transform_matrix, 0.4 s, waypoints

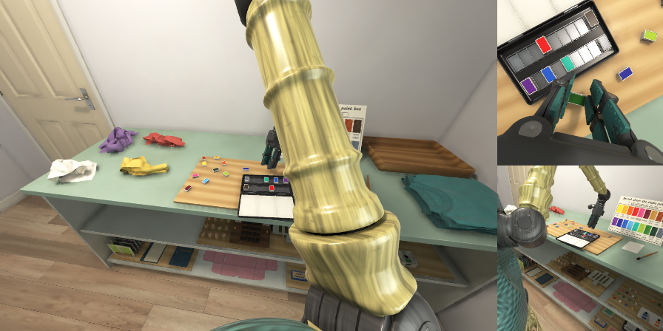R 591 -578 78, 0 33 -94, 100 0 0, 29. Base. Head -40 36. Camera 117 -56 572, 62 -52 -59, -64 -77 0
matrix: -0.001 1.000 0.003 0.591 0.944 -0.001 0.330 -0.578 0.330 0.003 -0.944 0.078; gripper: 0.029
base: 0.000 0.000 0.000
head: -0.697 0.628

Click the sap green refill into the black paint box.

matrix: 0.381 0.913 0.145 0.594 0.860 -0.407 0.306 -0.528 0.339 0.008 -0.941 0.078; gripper: 0.018
